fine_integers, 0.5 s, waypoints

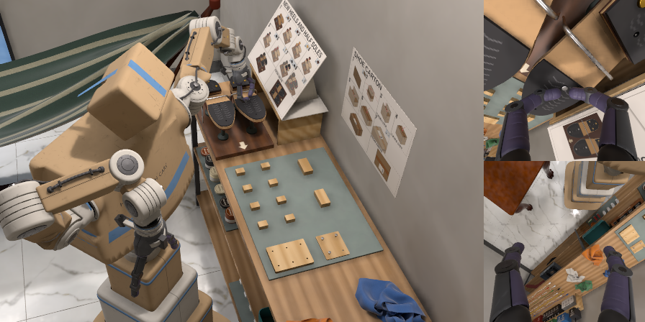R 279 -238 500, 0 0 -100, 0 100 0, 126, tips 0 -74 146, 0 74 147. L -41 756 154, 31 3 -95, -7 100 0, 10, tips 0 15 130, 0 -12 130. Base. Camera 818 -795 1619, -35 61 -72, 86 51 1
27852,-23790,50043,0,-31402,39,12610,0,-7443,14610,0,7371,14671,-4116,75590,15396,-961,28223,213,1048,0,1474,12996,0,-1234,13044,0,0,0

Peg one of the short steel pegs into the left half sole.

27848,-23819,50032,1,-31399,28,12610,0,-7436,14613,0,7360,14675,-4056,75554,15790,-958,28218,202,677,0,929,12980,0,-997,13040,5,-8,-1
